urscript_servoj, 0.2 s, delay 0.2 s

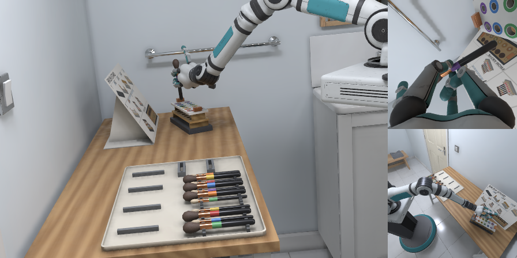R joints -12 64 73 -137 46 60, 927 54 209, 94 -30 -14, 30 95 -3, 17, tips 0 -10 149, -20 7 94, 10 17 149, -11 16 150, -110 -36 130. Torso joints 722. Base. Camera -679 1520 571, 70 -66 -26, -70 -71 -10
servoj([-0.2029, 1.1088, 1.2670, -2.3905, 0.7964, 1.0414])
rq_move(228)
set_thumb([0.000, -0.010, 0.149])
set_index([-0.020, 0.007, 0.094])
set_middle([0.010, 0.017, 0.149])
set_ring([-0.011, 0.016, 0.150])
set_little([-0.110, -0.036, 0.130])
set_torso([0.722])
set_base([0.000, 0.000, 0.0000])

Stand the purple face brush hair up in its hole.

servoj([-0.1541, 1.2998, 0.9908, -2.4580, 0.7905, 1.0743])
rq_move(252)
set_thumb([0.000, -0.003, 0.145])
set_index([-0.020, 0.007, 0.093])
set_middle([0.009, 0.012, 0.147])
set_ring([-0.010, 0.011, 0.148])
set_little([-0.111, -0.037, 0.129])
